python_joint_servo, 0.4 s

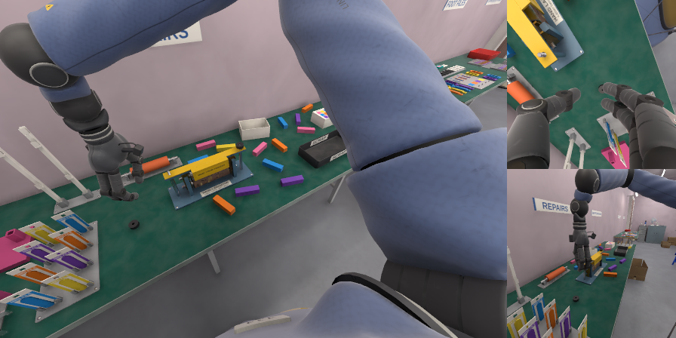R joints 119 5 -106 109 -67 22 40, 605 171 931, 1 2 -100, -90 43 0, 37, tips 0 -30 176, 15 29 178, -15 29 178. Torso joints 553. Base. Camera 131 -31 1371, 66 -26 -71, -36 -93 0
arm.servo_j([2.069, 0.087, -1.852, 1.906, -1.172, 0.377, 0.703])
arm.gripper.move(0.037)
arm.move_thumb(0.000, -0.030, 0.176)
arm.move_index(0.015, 0.029, 0.178)
arm.move_middle(-0.015, 0.029, 0.178)
torso.move(0.553)
base.move(0.000, 0.000, 0.000)

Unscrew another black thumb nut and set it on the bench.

arm.servo_j([2.055, 0.291, -1.835, 1.975, -1.272, 0.370, 1.359])
arm.move_thumb(0.000, -0.031, 0.176)
